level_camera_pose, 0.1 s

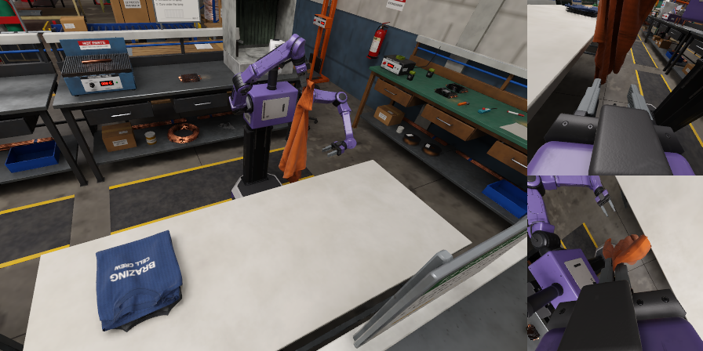R 249 511 1302, 37 91 17, 10 14 -98, 7. L 521 1041 1426, -89 18 -42, -43 0 90, 50. Base. Camera 1909, 5 67 74, 100 -7 0
R562628575537591517510514402007 L630760607411518458457500590050 B500500500

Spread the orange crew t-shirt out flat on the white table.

R563628576537591517527507404008 L630765607410509457457500590050
